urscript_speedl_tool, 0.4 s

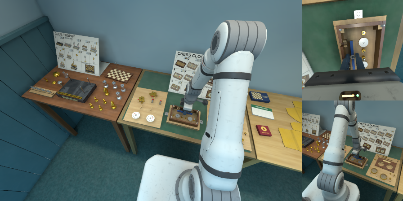R 224 725 469, 0 100 0, -28 0 -96, 18. Base. Camera 764, 0 79 61, 100 0 0

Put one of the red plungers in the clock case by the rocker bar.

speedl(in_tool([-0.070, -0.017, -0.112, 0.00, 0.00, 0.28]), a=5)
rq_move(213)
set_base([0.000, 0.000, 0.000])
